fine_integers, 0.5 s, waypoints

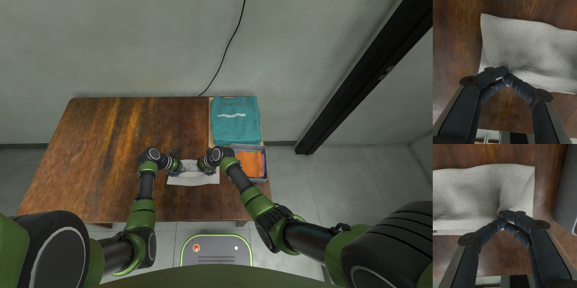R 478 45 61, 8 0 -100, 1 -100 0, 0, tips 0 -7 146, 12 5 147, -12 4 147. L 472 201 61, 9 0 -100, 9 -100 0, 0, tips 0 7 145, 12 -5 147, -12 -4 147. Base. Head 0 60. Camera 100 1 1005, 50 0 -87, 0 -100 0
47797,4539,6064,-31358,-102,-1267,0,0,-665,14599,1151,549,14716,-1152,443,14721,47188,20131,6146,31343,1474,1382,0,0,686,14523,1151,-464,14666,-1152,-372,14696,0,0,0,-6,10493

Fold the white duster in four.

46144,4401,3068,-31526,-863,-473,0,0,609,14014,1152,-437,14312,-1151,-550,14301,45313,19973,3092,31546,977,463,0,0,-496,13971,1152,402,14277,-1151,644,14230,10,1,0,20,10492
